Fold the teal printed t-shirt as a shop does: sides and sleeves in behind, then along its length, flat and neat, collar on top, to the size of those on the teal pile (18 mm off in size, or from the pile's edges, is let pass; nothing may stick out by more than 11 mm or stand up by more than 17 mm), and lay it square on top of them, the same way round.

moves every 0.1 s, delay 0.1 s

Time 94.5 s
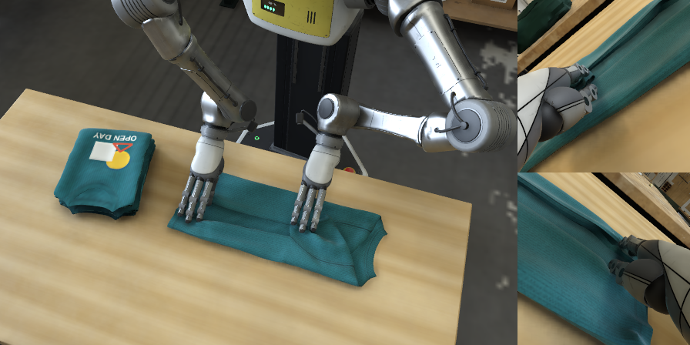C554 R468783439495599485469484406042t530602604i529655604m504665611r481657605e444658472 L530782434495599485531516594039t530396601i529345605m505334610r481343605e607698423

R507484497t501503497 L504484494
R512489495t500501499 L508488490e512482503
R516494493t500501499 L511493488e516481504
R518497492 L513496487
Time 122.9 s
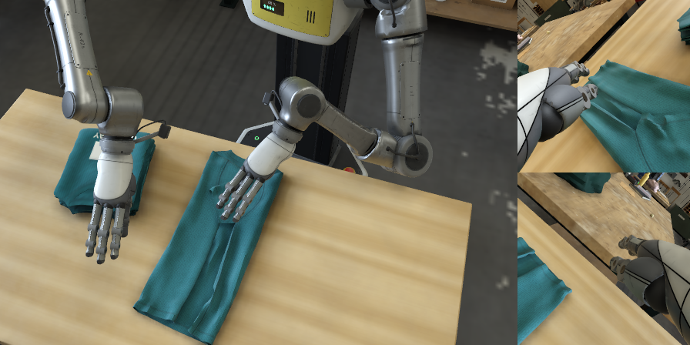C554 R429738392498599487486487402039t530604601i528655604m505665610r481657605e405651496 L498751418491599492565511575039t530395601i529346604m505335611r481344605e588757451

R489497505 L507498488499502501500
R492497504500501501500 L506499492
R496497503 L504499495
L502499498500500500500
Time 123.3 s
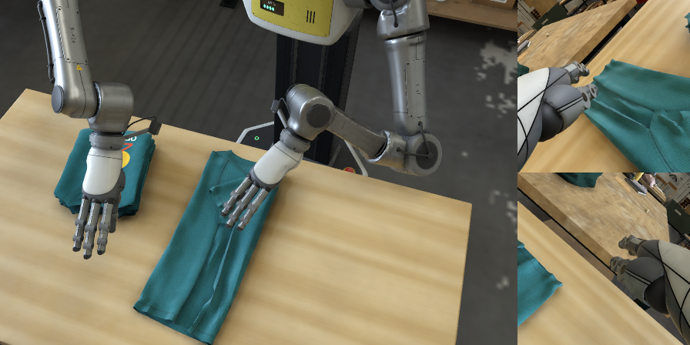C554 R426737394497599488484487402039t530604601i528655604m505665610r481657605e404650498 L500751414491599492567512574039t530395601i529346604m505335611r481344605e591756451

hold
L500499501
hold
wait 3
R502500501
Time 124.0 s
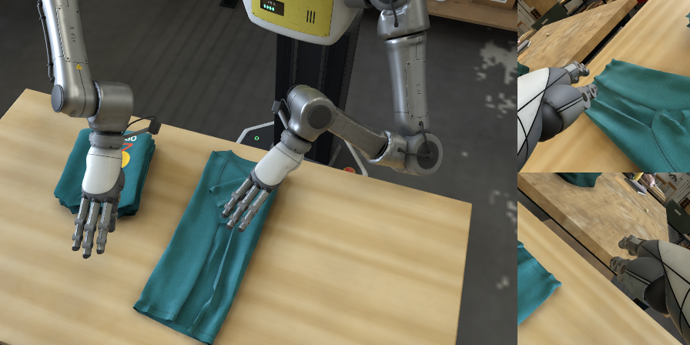C554 R426737394497599488484488402039t530604601i528655604m505665610r481657605e404650497 L500751413491599492567512574039t530395601i529346604m505335611r481344605e591756451

hold
hold
R500499502
Rt499497504i500497503m500500501
Rt494474521i499488513m501492508r501497503
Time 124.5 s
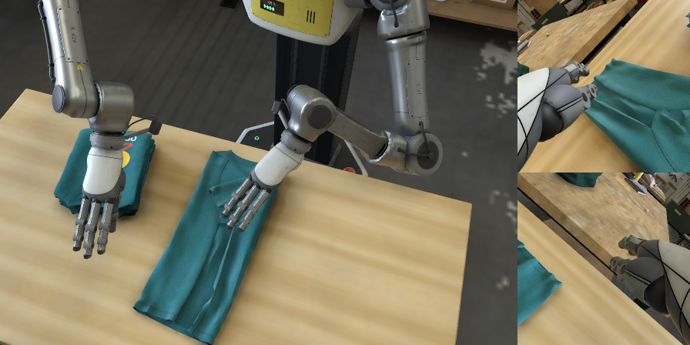C554 R426737394497599488484488402040t530604602i528654605m505665610r481657605e404650497 L500751414491599492567512574039t530395601i529346604m505335611r481344605e591756451

Rt487438535i498474523m501474519r503489511
Rt482405527i497467524m502462520r505474519 L501499501
Rt486418511i498476515m501463514r506467519
Ri498483508m501475507r504472513
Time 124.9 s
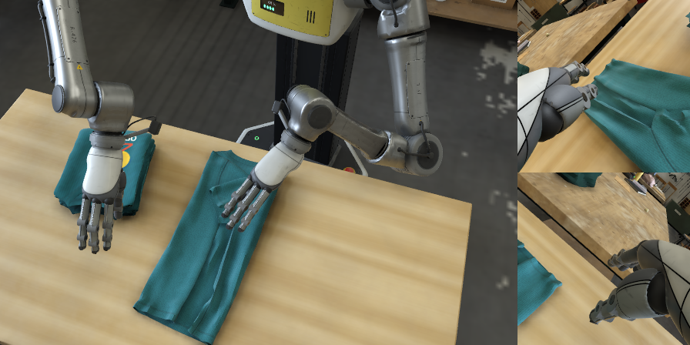C554 R426737394497599488484488402093t512514638i526621632m506626633r486630625e404650497 L500751414491599492567512574039t530395601i529346604m505335611r481344605e591756451

Rt496476495i499492503m500487502r502483506
Rm500494501
Rm500498500
Lt499504504i500502503
